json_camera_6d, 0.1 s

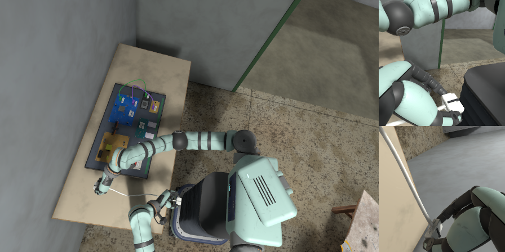R -386 254 922, -71 22 66, -14 88 -45, 16, tips 12 20 104, 12 59 105, 5 38 52. L -55 333 970, 61 44 66, -15 88 -45, 16, tips 14 -20 104, 13 -59 105, 6 -38 52. Base. Camera 1960, 21 -42 -88
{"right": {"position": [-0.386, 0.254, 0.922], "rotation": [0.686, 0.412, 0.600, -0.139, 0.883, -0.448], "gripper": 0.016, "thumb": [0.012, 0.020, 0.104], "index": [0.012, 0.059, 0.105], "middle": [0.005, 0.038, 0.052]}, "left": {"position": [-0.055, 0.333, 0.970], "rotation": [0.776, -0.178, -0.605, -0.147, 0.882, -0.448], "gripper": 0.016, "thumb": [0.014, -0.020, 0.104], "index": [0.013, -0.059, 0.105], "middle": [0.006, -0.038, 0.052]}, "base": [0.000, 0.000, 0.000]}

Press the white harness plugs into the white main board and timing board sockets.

{"right": {"position": [-0.393, 0.255, 0.926], "rotation": [0.692, 0.410, 0.594, -0.140, 0.883, -0.447], "gripper": 0.001, "thumb": [0.013, 0.034, 0.100], "index": [0.014, 0.044, 0.102], "middle": [0.005, 0.037, 0.053]}, "left": {"position": [-0.062, 0.333, 0.971], "rotation": [0.772, -0.181, -0.609, -0.147, 0.882, -0.448], "gripper": 0.001, "thumb": [0.015, -0.034, 0.101], "index": [0.014, -0.046, 0.102], "middle": [0.006, -0.037, 0.053]}, "base": [-0.010, 0.000, -0.001]}
